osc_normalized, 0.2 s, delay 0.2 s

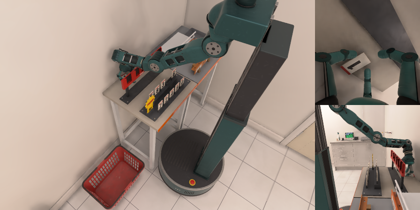R 568 -51 14, -14 6 -99, -12 99 8, 57, tips 0 -37 142, 32 18 143, -32 18 143. Base. Camera -11 757 1086, 24 -53 -81, -89 -45 3

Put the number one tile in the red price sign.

[0.002, 0.008, -0.013, 0.000, 0.000, 0.000, 0.23, 0.000, 0.000, 0.000, 0.000, 0.000, 0.000, 0.000, 0.000, 0.000, 0.000, 0.000, 0.000]
